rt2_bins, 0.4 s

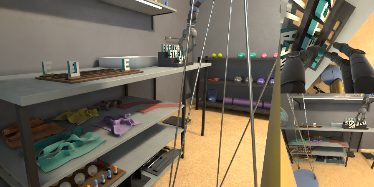R 622 -785 926, 18 0 -98, -81 -57 -15, 22, tips 0 -32 176, 15 26 178, -15 -1 171. Base. Camera -118 645 906, 64 -74 -21, -76 -65 -2

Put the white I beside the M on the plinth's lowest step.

0 128 129 114 128 128 128 242 128 128 128 128 128 128 128 128 128 128 128 128
